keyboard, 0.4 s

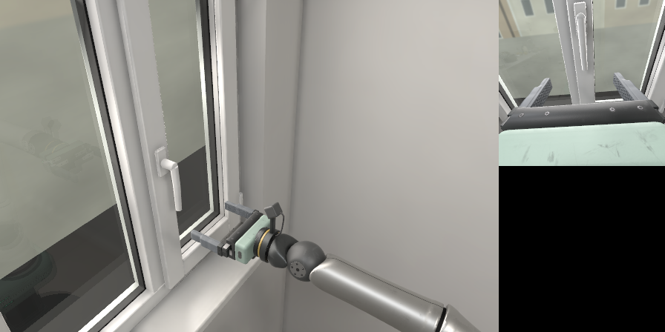R -80 560 668, -84 0 55, 55 0 84, 110. Base. Camera 1829, 0 53 85, 100 0 0

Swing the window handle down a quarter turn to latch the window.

esc
